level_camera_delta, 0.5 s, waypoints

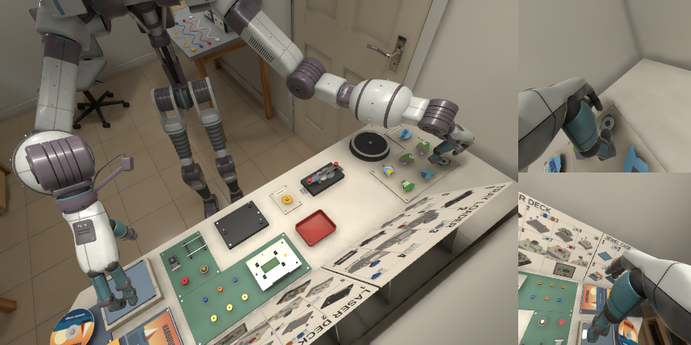R -338 557 198, 0 100 0, 21 0 -98, 119, tips 21 -14 152, 30 130 154, 6 130 155. L 574 806 629, 2 100 1, -93 2 -36, 29, tips 24 -24 133, 25 -92 135, 8 -54 93. Base. Camera 849, -8 79 60, 99 11 0

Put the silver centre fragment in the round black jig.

R500500500500500500500 L507505502500498499501t500500500i500499500m501500500
